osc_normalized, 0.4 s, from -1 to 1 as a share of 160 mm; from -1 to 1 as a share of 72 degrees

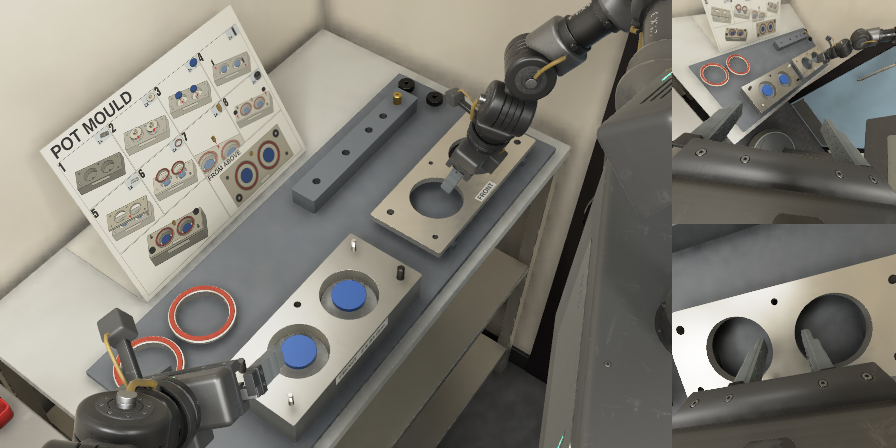R 297 -618 863, 30 -12 -95, -38 -92 0, 48. L 459 36 1234, -4 -75 -66, -92 -24 32, 110. Base. Camera 223 426 2001, 17 -61 -78, -97 -26 -1

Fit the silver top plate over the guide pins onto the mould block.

[0.004, 0.004, 0.003, 0.000, 0.000, 0.000, 0.60, 0.000, 0.000, 0.000, 0.000, 0.000, 0.000, -1.00, 0.000, 0.000, 0.000]
